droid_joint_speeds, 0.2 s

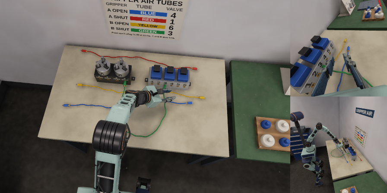R joints 5 35 0 109 90 -40 131, 609 -227 112, 40 -67 -62, -86 -51 -1, 37. Torso joints 355. Base. Camera 141 -130 1186, 38 3 -92, 11 -99 1

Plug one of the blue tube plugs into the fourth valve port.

[0.26, 0.29, 0.04, -0.53, 0.81, -0.14, -0.52, 0.73, 0.000, 0.000, 0.000, 0.00]
